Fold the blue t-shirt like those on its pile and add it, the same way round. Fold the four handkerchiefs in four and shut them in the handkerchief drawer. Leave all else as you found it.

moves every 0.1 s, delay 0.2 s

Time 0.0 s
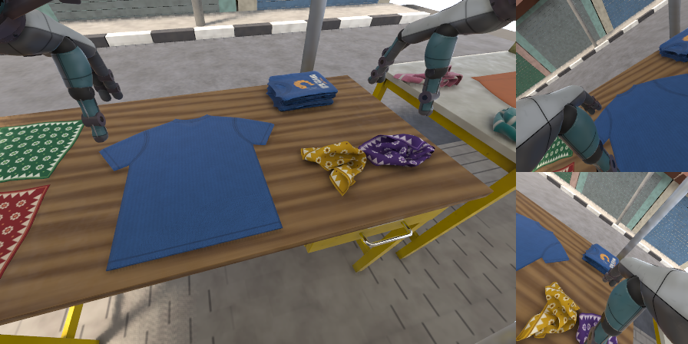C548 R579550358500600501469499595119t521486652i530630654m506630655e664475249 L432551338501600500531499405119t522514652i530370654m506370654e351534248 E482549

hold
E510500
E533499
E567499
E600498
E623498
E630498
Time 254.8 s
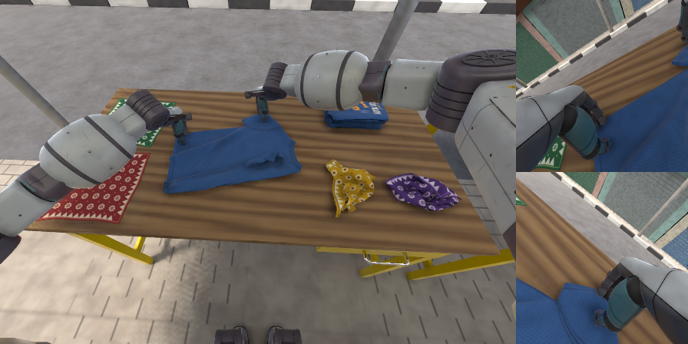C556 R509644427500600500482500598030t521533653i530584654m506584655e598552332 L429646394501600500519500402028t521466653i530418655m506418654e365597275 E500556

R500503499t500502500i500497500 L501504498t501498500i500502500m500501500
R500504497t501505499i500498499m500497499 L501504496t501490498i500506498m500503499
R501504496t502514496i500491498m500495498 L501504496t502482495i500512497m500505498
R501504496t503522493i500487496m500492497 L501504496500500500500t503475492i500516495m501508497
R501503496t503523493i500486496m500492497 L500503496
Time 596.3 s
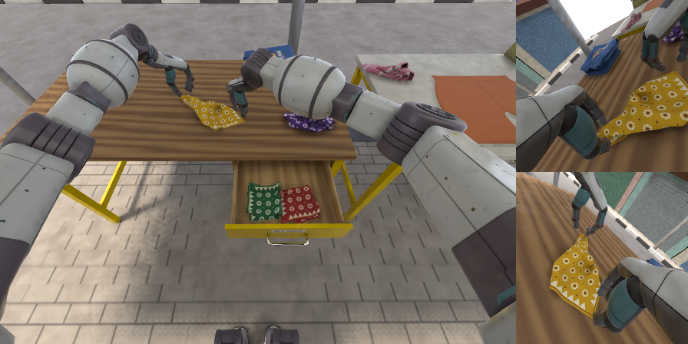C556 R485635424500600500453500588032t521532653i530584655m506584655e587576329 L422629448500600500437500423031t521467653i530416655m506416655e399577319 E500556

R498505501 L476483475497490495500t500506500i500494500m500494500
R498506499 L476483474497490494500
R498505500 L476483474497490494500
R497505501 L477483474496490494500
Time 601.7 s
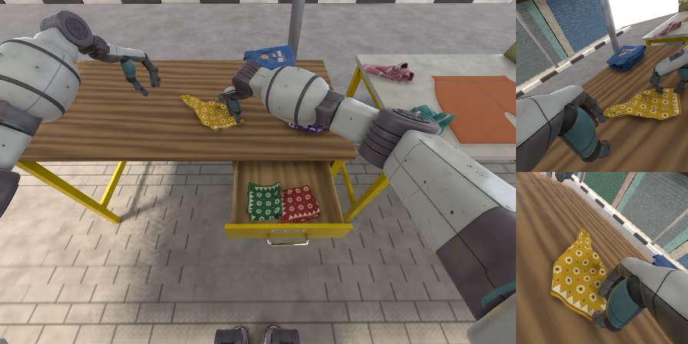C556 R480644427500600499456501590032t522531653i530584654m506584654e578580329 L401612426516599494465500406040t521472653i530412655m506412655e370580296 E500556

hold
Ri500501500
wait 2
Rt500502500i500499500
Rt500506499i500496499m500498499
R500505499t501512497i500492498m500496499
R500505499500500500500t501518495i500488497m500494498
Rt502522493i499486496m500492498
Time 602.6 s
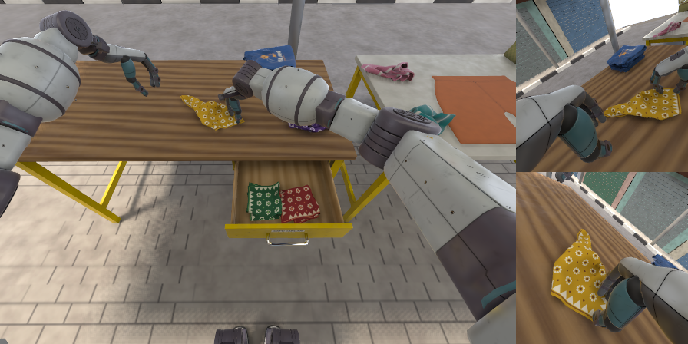C556 R480644427500600499456501590030t522533653i530583654m506584654e579580329 L401612426516599494465500406040t521472653i530412655m506412655e370580296 E500556

R501504498i499489497
R501503499500500500500t501511497i500492498m500495499
R501503499501500500500
R501504499t501511496i500491497m500496499
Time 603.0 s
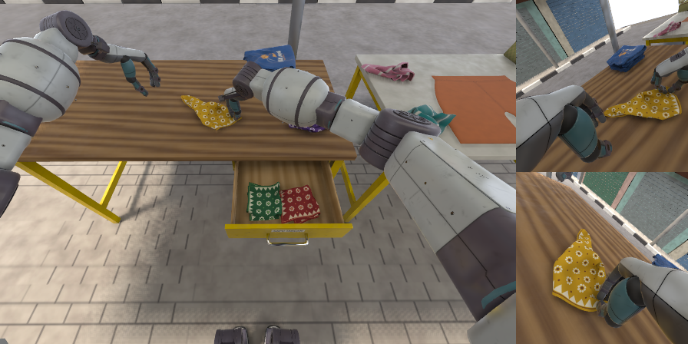C556 R480645426500600500456500590002t523551648i529571651m506576652e579581329 L401612426516599494465500406040t521472653i530412655m506412655e370580295 E500556

Rt501510496i500490497m500496499
R500505499500500500500m500496500
Rt501510497
R500505499500500500500t501513496i499488497m500497500
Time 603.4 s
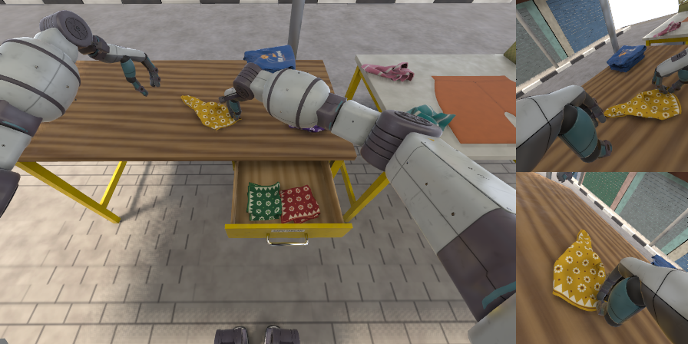C555 R480645426499600501456499590000t523552649i530571652m506572651e580581329 L401612426516599494465500406040t521472653i530412655m506412655e370580296 E500556

R500505499500500500500i499487496m500496499
R500505498501500500500t501515495
Rt501516494i500486495m501496499
R500506499500500500500m501496499
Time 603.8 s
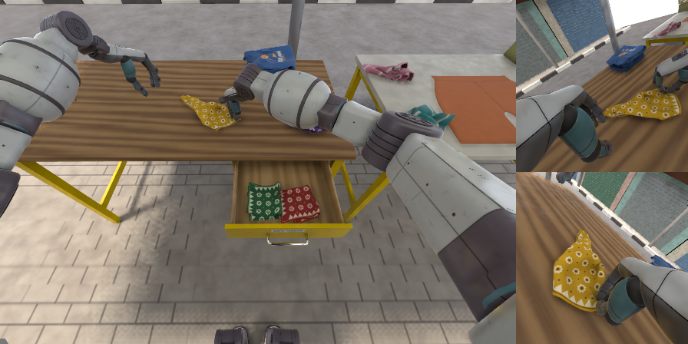C555 R480644426499600502457497590000t523552650i530571653m506570652e580581329 L401612426516599494465500406040t521472653i530412655m506412655e370580296 E500556

R500506499t501517494i499485495
R500505499500500500500m500495498
Rt502517493i499485494
R501506499t502518493i500484494m500495498
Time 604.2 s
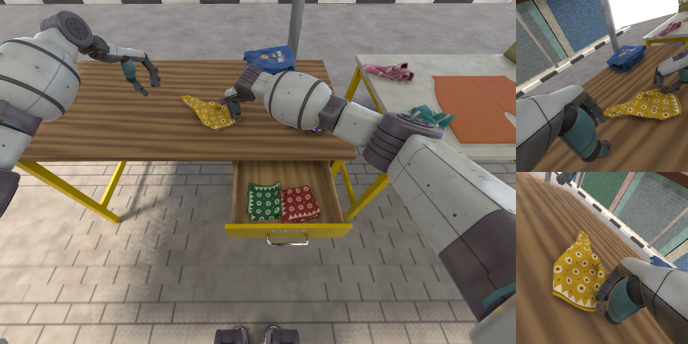C555 R480644426498600504457496590000t523552650i530570653m506569652e581582328 L401612426516599494465500406040t521472653i530412655m506412655e370580296 E500556

Rm500495498
hold
R500505499t502519492
Ri499483493
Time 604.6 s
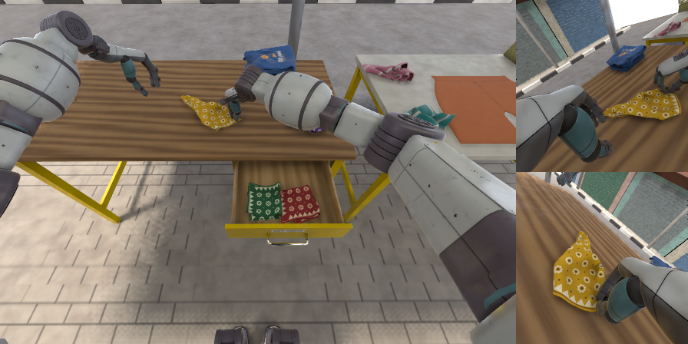C555 R480644426498600504457495590000t523552651i530570654m506568652e582582328 L401612426516599494465500406040t521472653i530412655m506412655e370580296 E500556

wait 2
R499496499498501499500 L500499498499499499500
R498486499497502498500 L500498496499498498500
R497478500497502498500i499483494m501496499 L500497495499497497500e494498495
R497474500497502498500 L500498495499497497500
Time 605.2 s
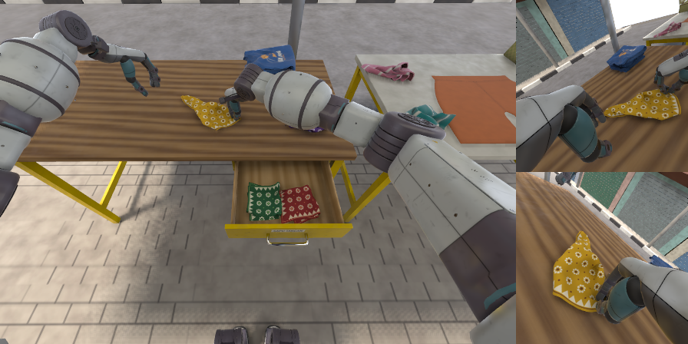C556 R480643425498600502458497591000t523552651i530570654m506566652e581582328 L401611425517598494466500406040t521472653i530412655m506412655e370580295 E500556

R496468498498503499500 L500497492499496495500
R494462496499504499500i499483493m500496498e499482507 L502499489498495493500
R493458495500505500500t502521491e500479508 L502499488498494492500
R492458495500505500500 L502500488498494492500
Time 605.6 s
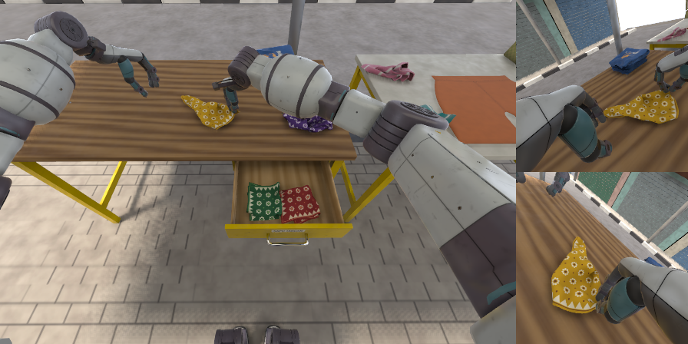C556 R479631425500600499461501592000t523552651i530569654m507566652e580577330 L402610422523597493471500404040t521472653i530412655m506412655e367580292 E500556

R493459495499505500500 L502500488498494492500
R493459495499504499500t502520492 L502500489498494492500
R493459495500504499500 L503499489498494492500
R493459494500505500500e495478507 L503500488498494492500
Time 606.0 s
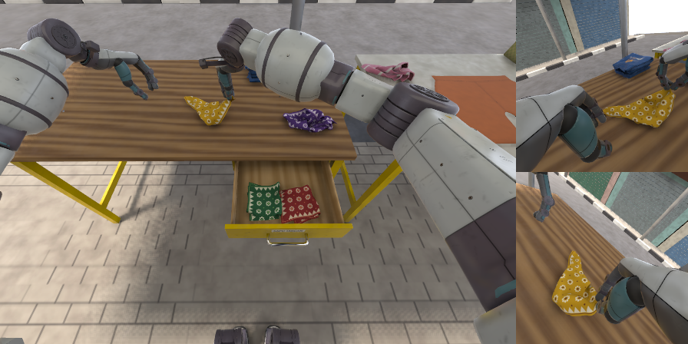C556 R476613422500600499468501595000t523552651i531569654m506565652e580569333 L403610418534594493479500402040t521472653i530412655m506412655e364582287 E500556

R497459493499504500500i498483493e499477506 L504500488499494493500
R501459492499504499500t502520491e502478504 L506501488499495493500
R504460491500503499500e503481503 L507501488499495493500
R505459491500503500500e504480503 L506501488500494492500
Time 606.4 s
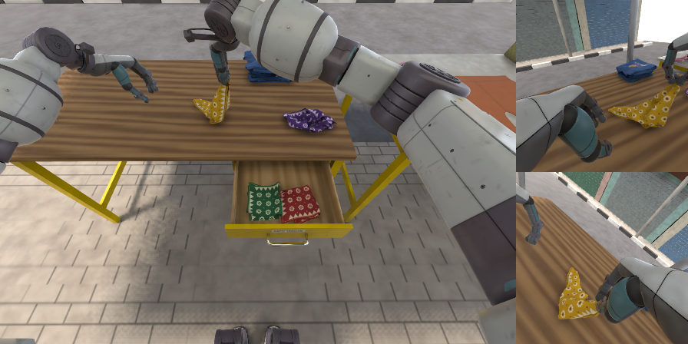C556 R474596420500600499474501596000t522552651i530569654m506565652e579560335 L406609413544589495488500401040t521472653i530412655m506412655e361585280 E500556

R505459491499503500500e503480503 L507502487500494492500
R504459491499504500500m500496499e501479503 L507501487500495492500
R503459491500504500500e500477503 L507500488500495493500
R504459492500503499500 L506501488499494493500
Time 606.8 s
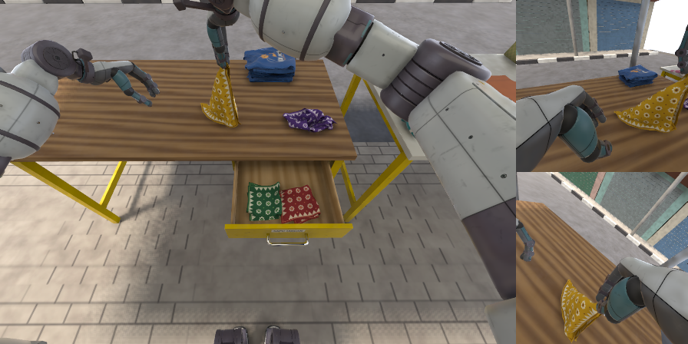C556 R476579416500600499478501598000t522552651i529569654m506565652e580552337 L409609408554584499496501400040t521472653i530412655m506412655e358588273 E500556

R505460491500503499500i500482493 L507502488499494492500
R504463491499503500500 L507501489500495493500
R502476495t503521491 L504501493500497496500
hold
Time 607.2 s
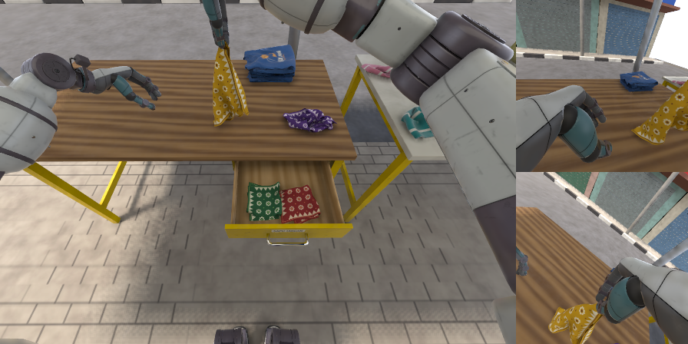C556 R478562412500600500483500599000t522552651i530569654m506565652e581543337 L412609403563578503505500400040t521472653i530412655m506412655e355590266 E500556

Rt502519492
Rm501495498
hold
R500499499
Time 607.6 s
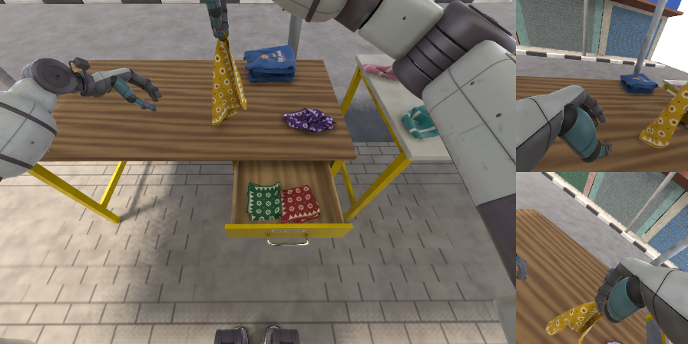C556 R478558411500600499484501599000t522554651i531564653m506565652e581540338 L413610402564577504507500400040t521472653i530412655m506412655e354590263 E500556

L501499499
R500499499
hold
hold
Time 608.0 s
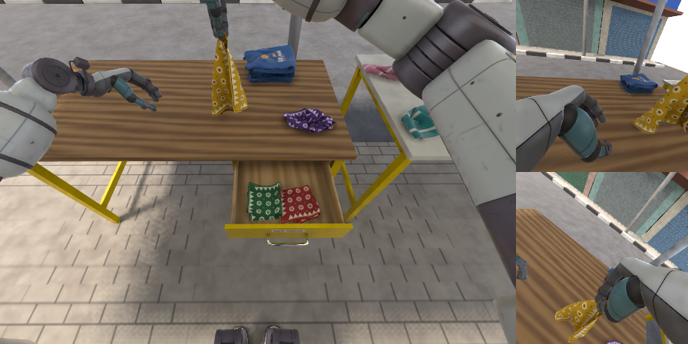C556 R478558411500600499484501599000t522554651i531565653m506566653e580540338 L413609402564577504507500400040t521472653i530412655m506412655e354590263 E500556

hold
hold
hold
hold
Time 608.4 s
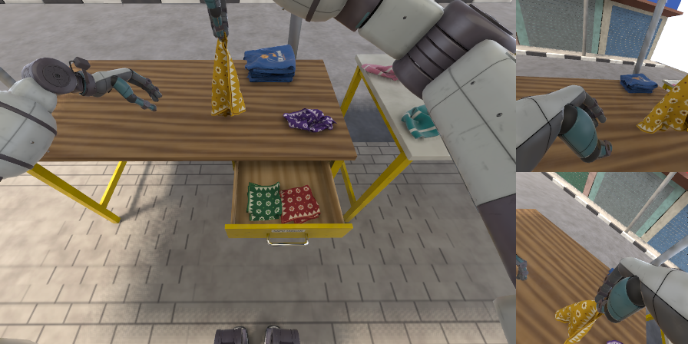C556 R478558411500600499484501599000t522554651i531565653m506566653e581540338 L413609402564577504506500400040t521472653i530412655m506412655e354590263 E500556

hold
hold
hold
hold
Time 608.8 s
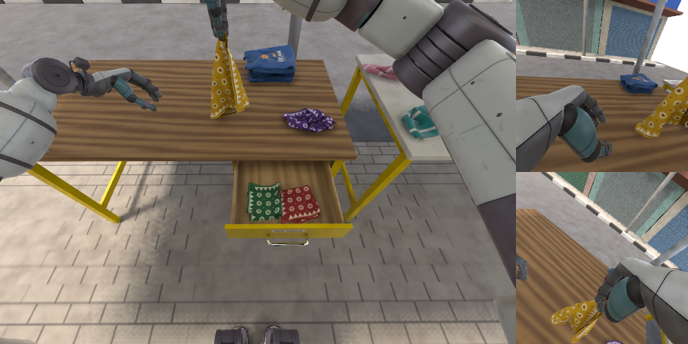C556 R478558411500600499484501599000t522554651i531565653m506566653e581540338 L413609402564577504506500400040t521472653i530412655m506412655e354590263 E500556

hold
hold
hold
hold
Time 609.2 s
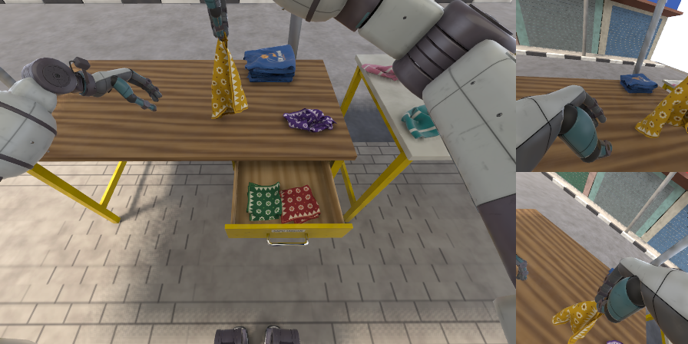C556 R478558411500600499484501599000t522554651i531565653m506566653e581540338 L413609402564577504506500400040t521472653i530412655m506412655e354590263 E500556

hold
hold
hold
hold
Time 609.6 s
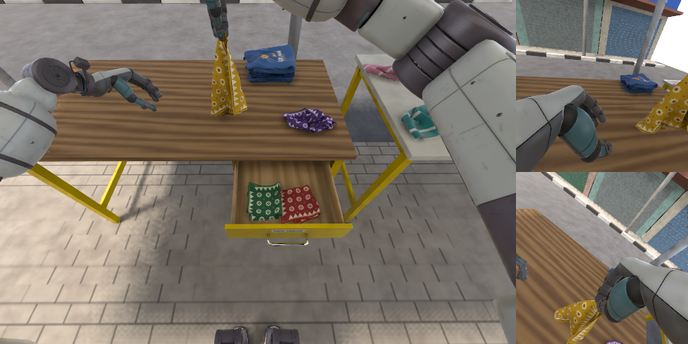C556 R478558411500600499484501599000t522554651i531565653m506566653e581540338 L413609402564577504506500400040t521472653i530412655m506412655e354590263 E500556

hold
hold
hold
hold
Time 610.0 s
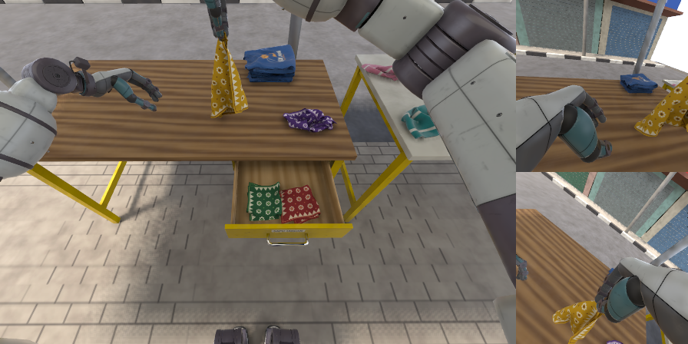C556 R478558411500600499484501599000t522554651i531565653m506566653e581540338 L413609402564577504506500400040t521472653i530412655m506412655e354590263 E500556

hold
hold
hold
hold
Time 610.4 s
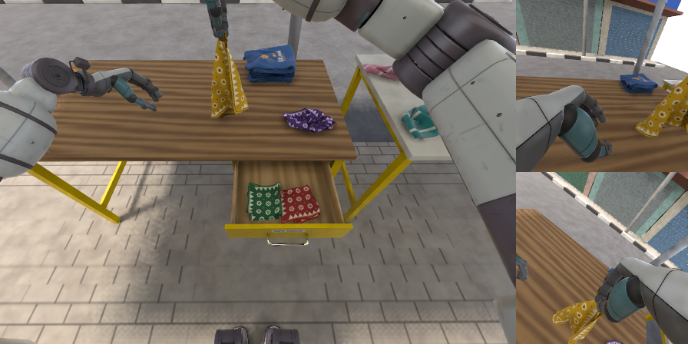C556 R478558411500600499484501599000t522554651i531565653m506566653e581540338 L413609402564577504506500400040t521472653i530412655m506412655e354590263 E500556

hold
hold
hold
hold
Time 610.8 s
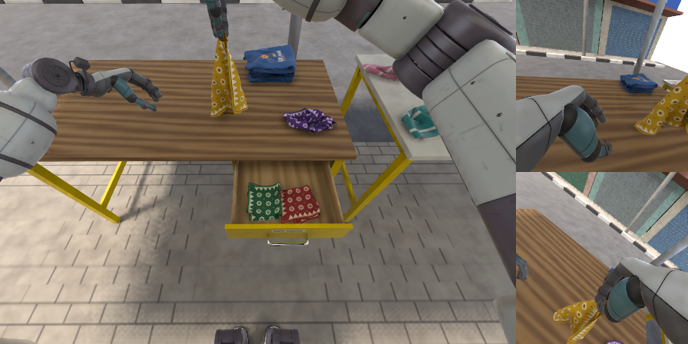C556 R478558411500600499484501599000t522554651i531565653m506566653e581540338 L413609402564577504506500400040t521472653i530412655m506412655e354590263 E500556

hold
hold
hold
hold
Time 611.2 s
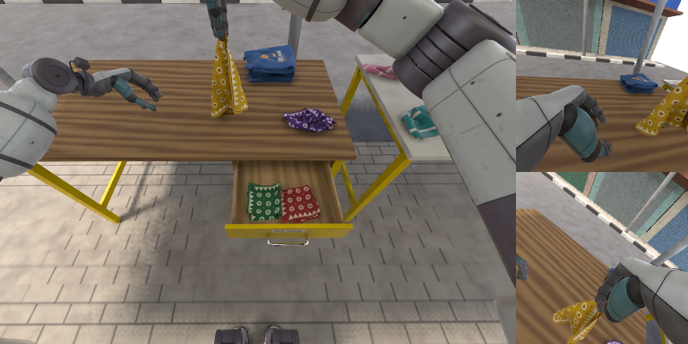C556 R478558411500600499484501599000t522554651i531565653m506566653e581540338 L413609402564577504506500400040t521472653i530412655m506412655e354590263 E500556

hold
hold
hold
hold
hold
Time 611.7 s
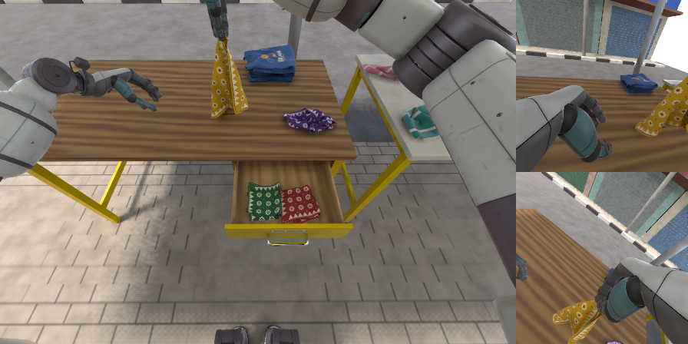C556 R478558411500600499484501599000t522554651i531565653m506566653e581540338 L413609402564577504506500400040t521472653i530412655m506412655e354590263 E500556

hold
hold
hold
hold
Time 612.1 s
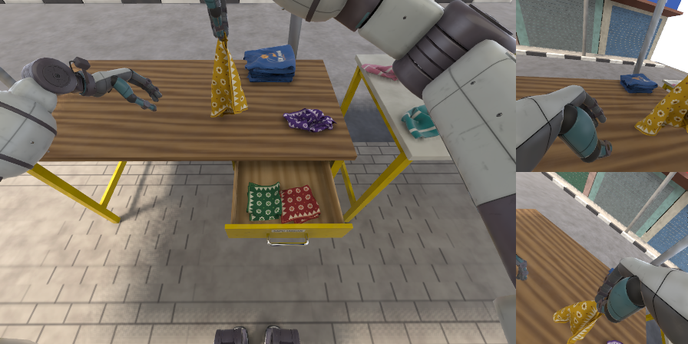C556 R478558411500600499484501599000t522554651i531565653m506566653e581540338 L413609402564577504506500400040t521472653i530412655m506412655e354590263 E500556

L514500494499497494500t500499500i500501500m500501500
L528500489499494488500e499508487
L536502486499492486500
L536500486499492486500
L536501486499492486500
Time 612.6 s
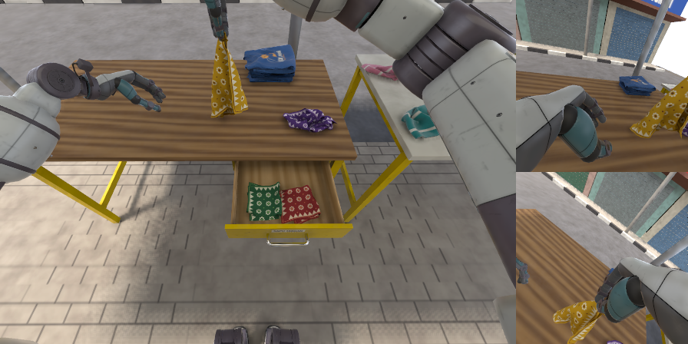C556 R478558411500600499484501599000t522554651i531565653m506566653e581540338 L419609400570571506511498401039t521472653i530413655m506412655e354592260 E500556

L535501486499492486500
L535501486499493486500
L536501487499493486500
L535502492499493487500
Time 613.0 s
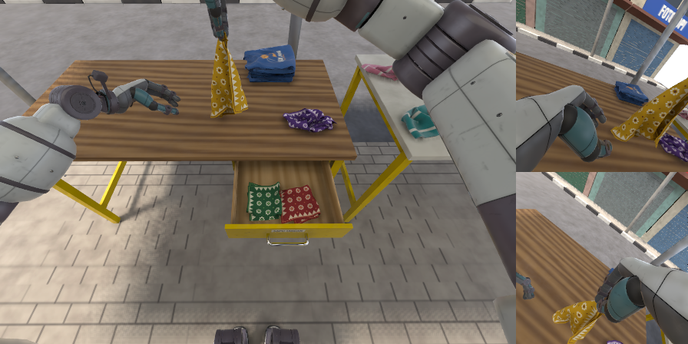C556 R478558411500600499484501599000t522554651i531565653m506566653e581540338 L434609394581557515522494403039t522471653i530413655m506413655e356598254 E500556

L534503498500492488500
L533503501500492488500
L533504501500492488500
L533503501501493489500
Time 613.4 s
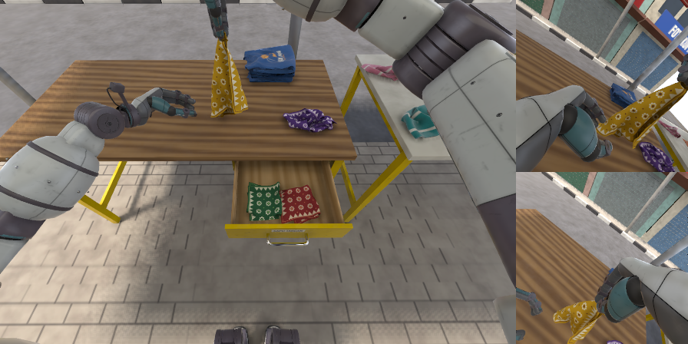C556 R478558411500600499484501599000t522554651i531565653m506566653e581540338 L449609392588541523531488406038t522471653i530413655m506413655e363609251 E500556

L533504501501492489500
L533503502501492489500
L532504501501493489500
L520502501500495493500
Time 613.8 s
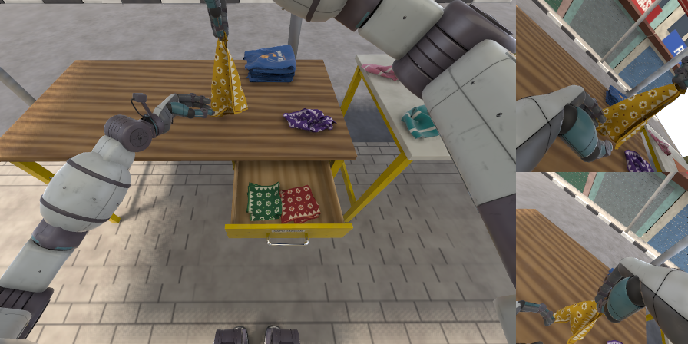C556 R478558411500600499484501599000t522554651i531565653m506566653e581540338 L462609392591526533538483409038t522471653i530413655m506413655e379625249 E500556

L508502500500498497500
hold
hold
hold
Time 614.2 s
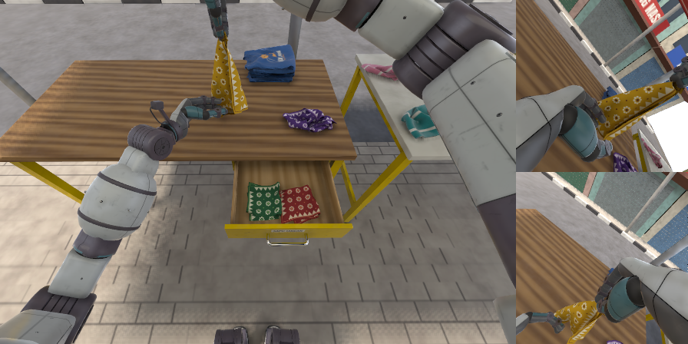C556 R478558411500600499484501599000t522554651i531565653m506566653e580540338 L471610393590517540543479412038t522471653i530413655m506413655e393636247 E500556

hold
hold
L501500501
hold
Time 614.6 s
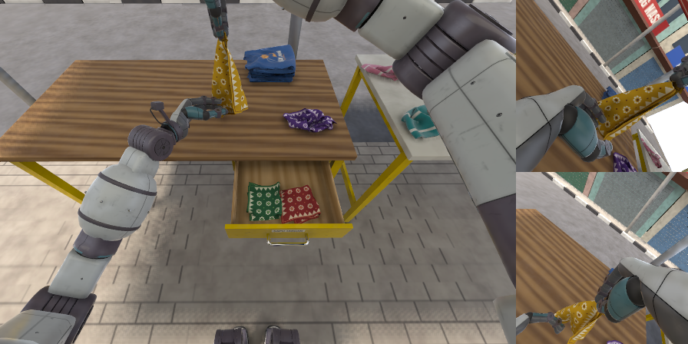C556 R478558411500600499484501599000t522554651i531565653m506566653e581540338 L471610393590516540542479412038t522471653i530413655m506413655e393636247 E500556

hold
hold
hold
hold
